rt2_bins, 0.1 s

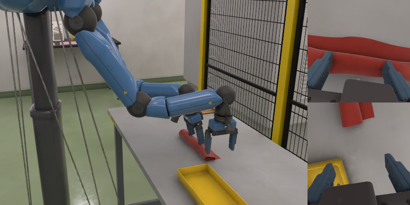R 584 -284 94, -1 9 -100, 98 18 0, 94. L 544 -64 46, 24 5 -97, 21 -98 0, 94. Base. Camera 208 -1441 687, 10 94 -32, 99 -10 -1

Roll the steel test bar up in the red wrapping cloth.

0 128 128 128 128 128 128 1 130 129 132 128 128 128 1 128 128 128
